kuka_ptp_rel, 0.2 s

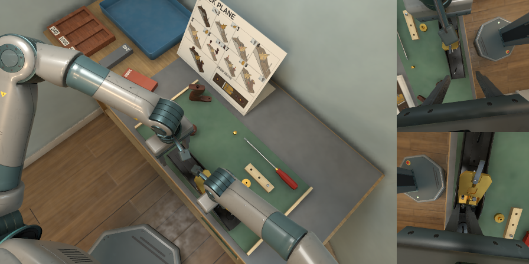R joints 116 38 -118 125 -80 69 6, 489 -175 39, 1 0 -100, 96 -27 1, 19. L joints 125 16 -111 105 -59 74 -27, 518 9 167, 0 0 -100, -96 27 0, 80. Torso joints 620. Base. Camera 324 -221 1012, 32 23 -92, 57 -82 0

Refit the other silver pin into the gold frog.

R: PTP_REL {A1 -0.41, A2 -0.06, A3 -0.23, A4 0.02, A5 -0.56, A6 -0.28, A7 0.20}
